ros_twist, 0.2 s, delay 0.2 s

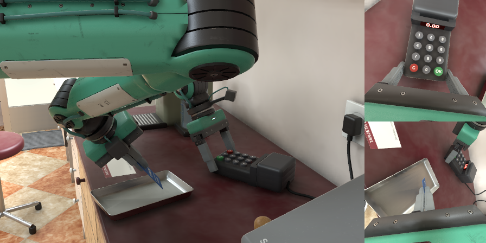R 450 -22 87, 62 19 -76, 78 -10 62, 0. L 684 63 23, 28 -42 -87, -83 -56 0, 90. Camera 266 -812 465, 31 89 -33, 94 -33 0

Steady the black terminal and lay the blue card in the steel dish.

right_twist: {linear: {x: 0.005, y: 0.008, z: -0.070}, angular: {x: 0.00, y: 0.00, z: -0.04}}
right_gripper: {position: 0.000}
left_twist: {linear: {x: 0.000, y: 0.000, z: 0.000}, angular: {x: 0.00, y: 0.00, z: 0.00}}
left_gripper: {position: 0.075}
